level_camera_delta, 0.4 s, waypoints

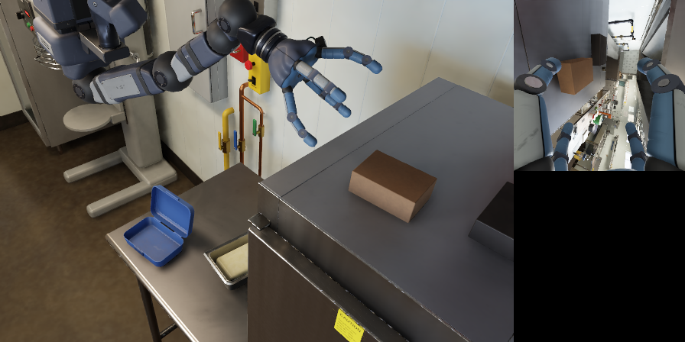R 152 401 649, 73 36 -59, -27 -64 -72, 145, tips 0 -81 147, 80 0 147, 0 80 147, -80 0 147. Base. Camera 1332, 1 65 76, 100 -2 0

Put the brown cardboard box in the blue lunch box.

R500500500500500500499i500500500m500500500r500500500 B506501500
